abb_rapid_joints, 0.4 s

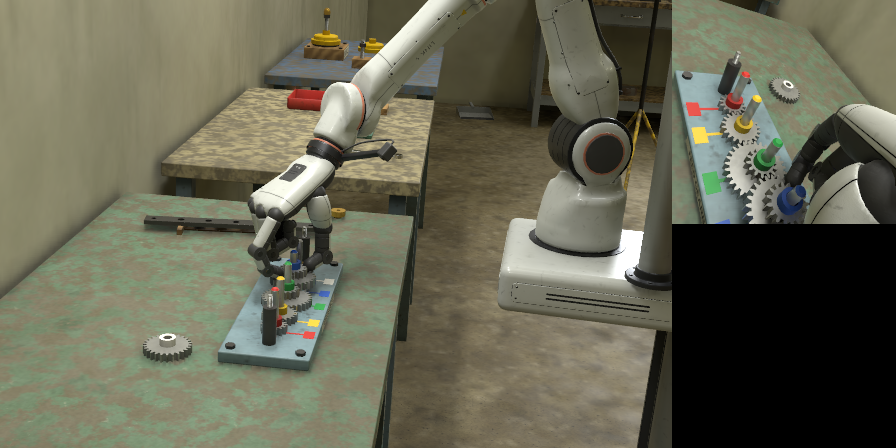R joints -23 14 124 61 27 -92, 508 306 43, -6 9 -99, 64 77 3, 24, tips 25 36 155, 24 98 157, 9 64 89, -15 61 79, -32 60 72. Torso joints 497. Base. Camera 144 1722 628, 19 -93 -32, -97 -22 5
MoveAbsJ [-22.8,13.7,123.6,61.1,26.8,-92.1], vmax, fine, tool0;
g_MoveTo 24.1;
Set_thumb [24.7,35.9,154.5];
Set_index [24.0,98.4,156.5];
Set_middle [9.2,64.1,88.6];
Set_ring [-14.8,60.8,79.4];
Set_little [-31.5,59.8,72.3];
Set_torso [497.2];
Set_base [0.0,0.0,0.0];

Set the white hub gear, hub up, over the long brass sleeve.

MoveAbsJ [-20.9,10.8,122.7,60.1,33.0,-92.9], vmax, fine, tool0;
g_MoveTo 29.1;
Set_thumb [23.6,31.8,153.7];
Set_index [24.0,101.4,156.5];
Set_middle [9.2,63.1,96.6];
Set_ring [-14.8,59.8,81.5];
Set_little [-31.5,59.8,76.3];
Set_base [-0.1,0.1,0.0];
